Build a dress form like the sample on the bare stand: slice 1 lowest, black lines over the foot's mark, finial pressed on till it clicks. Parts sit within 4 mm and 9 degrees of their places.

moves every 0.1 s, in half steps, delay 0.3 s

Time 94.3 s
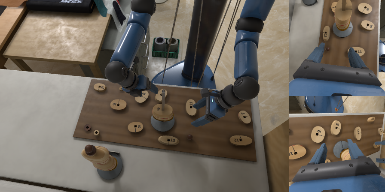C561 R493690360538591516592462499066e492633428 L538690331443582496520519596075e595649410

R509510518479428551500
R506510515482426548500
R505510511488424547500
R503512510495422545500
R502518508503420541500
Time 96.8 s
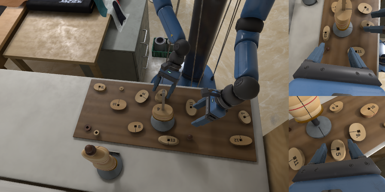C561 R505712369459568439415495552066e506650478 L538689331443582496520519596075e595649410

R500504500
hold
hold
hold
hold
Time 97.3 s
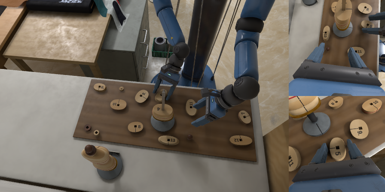C561 R505716369459568439415495552055e507650477 L538689331443582496520519596075e595649410

R500500500500500500494
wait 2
R500478500 L527508499502496501504
R500458500500506500500 L558516501505490505500
R498452494500528494500 L585522506509484510500
R499452488500552484500 L605526513509480512500
R503450487498570476500 L616530516512478513500
R506450492495580472500 L618530516512476513500
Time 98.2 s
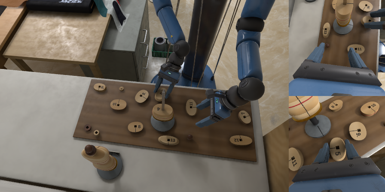C561 R505712369458568440416496554050e506650478 L544691331442581495516517597075e596649411

R510452499490584470500 L616530516511474511500
R511452503487582466500 L611530520509476512500
R510454506484580463500 L598526519507478511500
R510454506481578462500 L585522515506478509500
R511456501478576458500 L563522510506484507500
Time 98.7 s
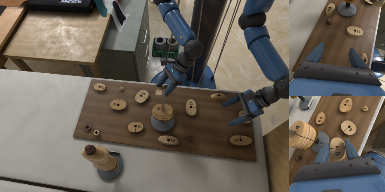C561 R506698367445578469466514593050e512648461 L575699335433574490493507599079e600650420

R509458495477574454500 L541522506505490505500
R506456490475570453500 L519514501
R503452487472566450500 L506504500502498499500
R502446483471564448500
R501438479471562446500
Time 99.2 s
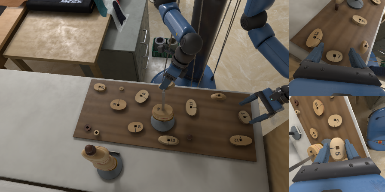C561 R509686367464593487545529585050e512646451 L596705339429568482476500597079e602650420

R502430475473560445500
R501428473477560444500
R504426470485560444500
R506428467494558446500
R506436467506558447500
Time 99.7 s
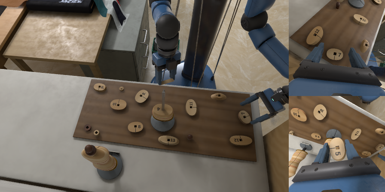C561 R510670362502596472593508535050e507646451 L596706339429568482475500597079e602650419

R506444467517556446500
R505452465525556448500
R505460465535554451500
R504468468542552456500
R502472470547552458500
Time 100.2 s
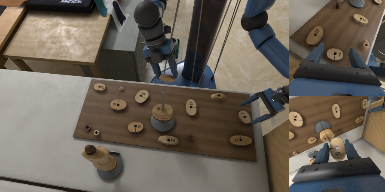C561 R511652353531587462589460479050e502643443 L596706339429568482475500597079e602650419

R499476471551552459500
R495480474554550461500
R492486477554550463500
R490490480553548465500
R489496482544542470500
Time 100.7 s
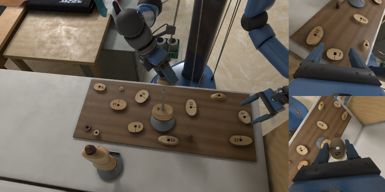C561 R512643345551583476543452424050e496633427 L596706339429568482475500597079e602650419

R490502484534534474500
R491508488525526479500
R492510492517520485500
R495508497509510494500
hold
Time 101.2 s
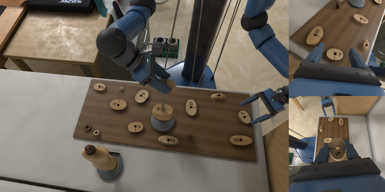C561 R510641339568572488496487401050e490626419 L596706339429568482475500597079e602650419

L500500500
hold
hold
hold
R500508500
R500516500
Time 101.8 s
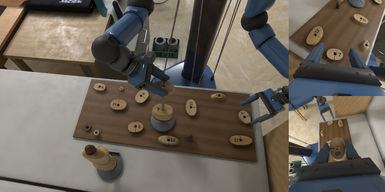C561 R509643338572568487486496401050e488625419 L596706339429568482475500597079e602650419

R501520502
R501520502
R500524500
R500534500
R498550501
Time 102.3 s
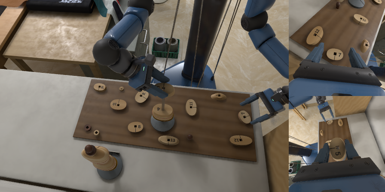C561 R509646338572568487486496401050e488626420 L596706339429568482475500597079e602650419

R498566501
R500582500
R500588500
R498582501
R498572501
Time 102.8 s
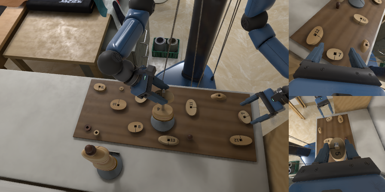C561 R509660338572568487487496401050e489628421 L596706339429568482475500597079e602650419

R498560501
R500548500
R500534500
R498522501500500500516
R498510501
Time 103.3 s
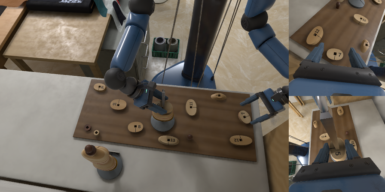C561 R509681338572568487487496401050e489628421 L596706339429568482475500597079e602650419

hold
hold
hold
hold
hold
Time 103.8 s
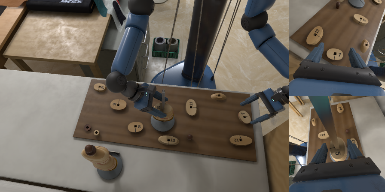C561 R509685338572568487487496401066e488626420 L596706339429568482475500597079e602650419

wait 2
R486484502
R468470504501500502500
R443472505504494507500
R423484506506486515496
R415506516503466526500
R419530530499446535500
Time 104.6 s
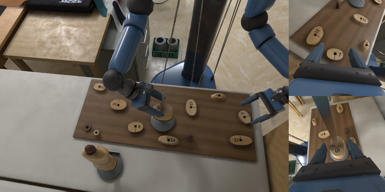C561 R505682338572569487486496401066e487627421 L596706339429568482475500597079e602650419

R430538540493432537500
R444536546488424534500
R455534549489420530500
R457532549492418525500
R457528549497416521500
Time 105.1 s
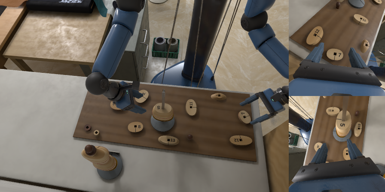C561 R484685344553584510525496403062e480613410 L596706339429569482475500597079e602650419

R455524549503418520500
R449520551509418518500
R444516554515418519500
R436514556522422519500
R430512556526424518500
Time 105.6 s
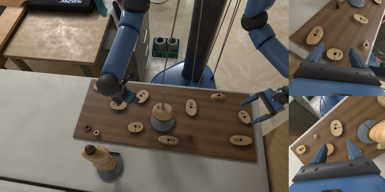C561 R471693357516593532585504448062e485617412 L596706339429568482475500597079e602650419

R423512554527426516500
R418516551529426515500
R419520545531426515500
R422522540533426514500
R428522534532424512500
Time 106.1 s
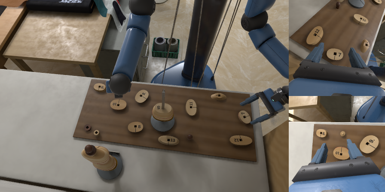C561 R453697372472584546596521521062e490626420 L596706339429568482475500597079e602650419

R437522529532426510500
R453518525530434511500
R468514519525442510500
R481514513521454509500
R488514509514468507500
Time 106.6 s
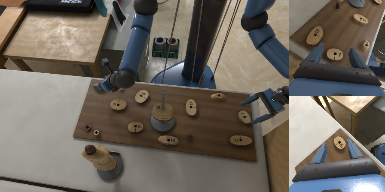C561 R432702382434567535556513582062e493637434 L596706339429568482475500597079e602650419

R495508503507484504500
R500504500502494501500
hold
hold
R501514502
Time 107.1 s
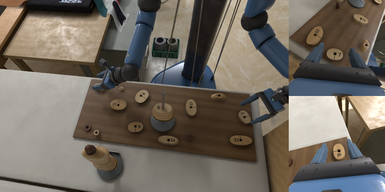C561 R427706386420557519523500597062e496643446 L596706339429568482475500597079e602650419

R501530502
R500536500
R500536500
R500528500
R500516500499500498474
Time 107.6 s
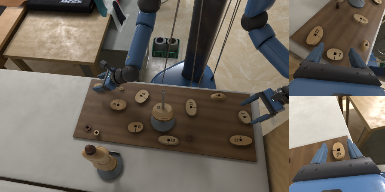C561 R427709386420557518522500598062e495643445 L596706339429568482475500597079e602650419

R500508500
R500504500
hold
hold
hold
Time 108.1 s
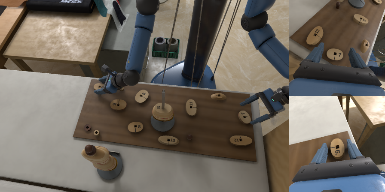C561 R427716385420558518522500598054e494641440 L596706339429568482475500597079e602650419

hold
R500484500500500500490
R501466498496504499500
R507458488481516493500
R514456474465530487500
R523456461452544482500
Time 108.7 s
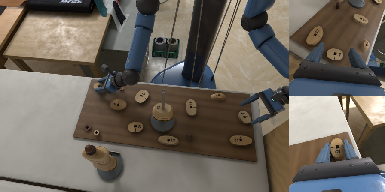C561 R427713385421558518522500597044e494641441 L596706339429568482475500597079e602650419

R535458451447556479500
R547458452448562477500
R556458454452564476500
R563456458460564475500
R568454461466566474500
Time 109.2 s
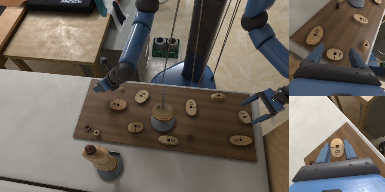C561 R433702376438576518559530575044e494641440 L596706339429568482475500597079e602650419

R573452462470566473500
R575450461475566469500
R574450459479566468500
R571448456482566465500
R569444455486564462500
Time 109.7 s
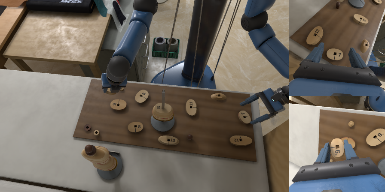C561 R452689364470594517595527514044e492636432 L596706339429568482475500597079e602650419

R564438452488562462500
R559434449491560459500
R556432448492560456500
R552428449496558453500
R551424451500556452500
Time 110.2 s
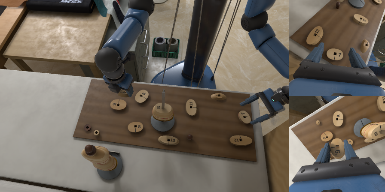C561 R471673352511599508589494455044e488629423 L596706339429568482475500597079e602650419

R550420454504554451500
R547420458507554450500
R549422466515552448500
R553430473523548448500
R557446487531542452500
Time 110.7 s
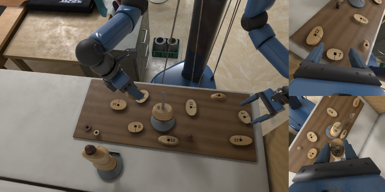C561 R485653338552585490544464418044e483622417 L596706339429568482475500597079e602650419

R560464500536536457500
R559490511537526469500
R555510518536518480500
R540522518526510489500
R525524514515504496500
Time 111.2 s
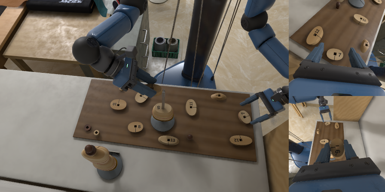C561 R500638334578561483493482402044e482621416 L596706339429568482475500597079e602650419

R511516510
R503504503502500499500
hold
hold
R500508500
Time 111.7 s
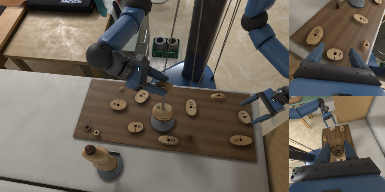C561 R508643338581558488486500401044e486625419 L596706339429568482475500597079e602650419

R501516502
R501520502
R498520501
R498524501
R500532500
R498548501
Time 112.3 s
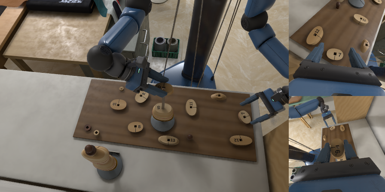C561 R508645338581558488486500401044e486625419 L596706339429568482475500597079e602650419

R498560501501500502500
R498574501
R498580501
R498576501
R498568501
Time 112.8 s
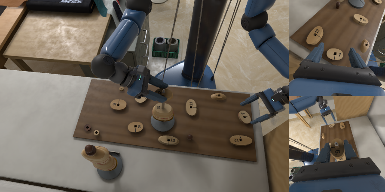C561 R508657338581558489486500401044e486626420 L596706339429568482475500597079e602650419

R498556501
R498546501
R498532499
R498520499501500502518
R498510501
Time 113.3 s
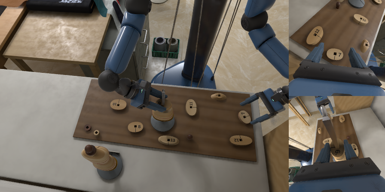C561 R508676338581557489486500401044e485624418 L596706339429568482475500597079e602650419

hold
hold
hold
hold
hold
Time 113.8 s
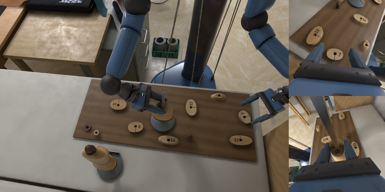C561 R508681338581558489486500401044e485622416 L596706339429568482475500597079e602650419

hold
hold
R486486502 L500516500
R472474503 L500534500498502501500
R470472504 L499540502
R474476505 L500538500500500500473
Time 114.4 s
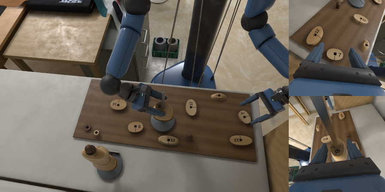C561 R508682338581558489486500401062e485622416 L596706339429568482475500597079e602650419

R485484504 L502526499
R496494501 L502514499
hold
hold
hold
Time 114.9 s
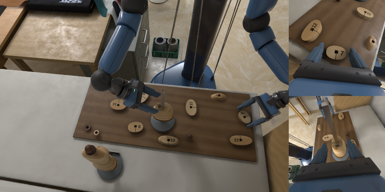C561 R501675339581558489486500401062e482622418 L596715339429568482476500597079e604650417

hold
hold
hold
R475500509499504502500 L499478502
R446502516498510507500 L499460502498506499500
R426516524495512514500 L490460509489530489500
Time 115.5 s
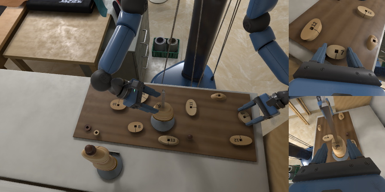C561 R501675339581558489486500401062e482622418 L596716339429568482475500597061e604650417

R418530528491512519500 L481468515480556479500
R428532525491512519500 L475472515470572475500
R445524519493510514500 L472470510465578476500
R472512510496506509500 L465466507460580482500
R492504502 L460462505460580488500
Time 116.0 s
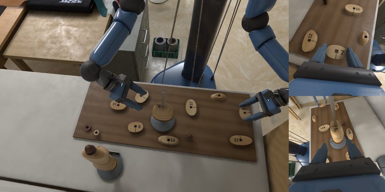C561 R485680344572566479477493403062e479628426 L594708341434575494505512599061e603650418

L453458504457578493500
L447452504453576496500
L443448505452576498500
L440448502452574500500
L436446503453572502500
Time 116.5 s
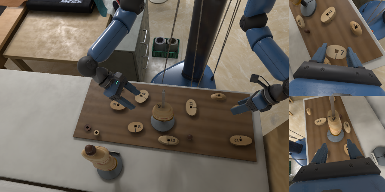C561 R479682346567569474474489404062e479631430 L582697343447585507572540556061e601650417

L436446503453572502500
L438446500452574498500
L439446498453574496500
L440450493454574492500
L441454489453574488500
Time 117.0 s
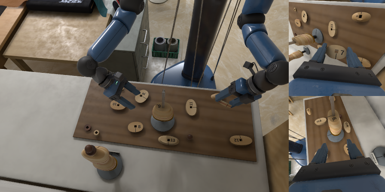C561 R479682346567569474474489404062e479631430 L565682343452588503585547475061e599650419

L445456482454574483500
L448458477456572476500
L450460474457570470500
L449460472458570468500
L450458470459568463500
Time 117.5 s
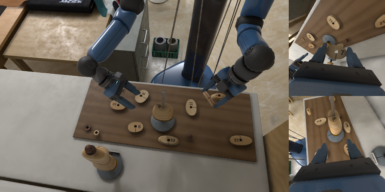C561 R479682346567569474474489404062e479631430 L549669340463593494545512412061e596649413

L450456470460564459500
L448452477463564456500
L447450481465564455500
L447450487467564453500
L447448494467562453500
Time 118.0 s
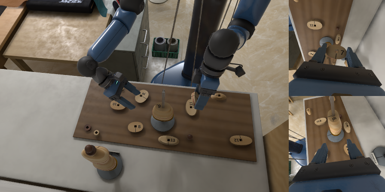C561 R479682346567569474474489404062e479631430 L535658332487596473479471407061e584646402

L447452502467564453500
L446458508469566454500
L446466515472566456500
L447476518472564458500
L454490521475560467500
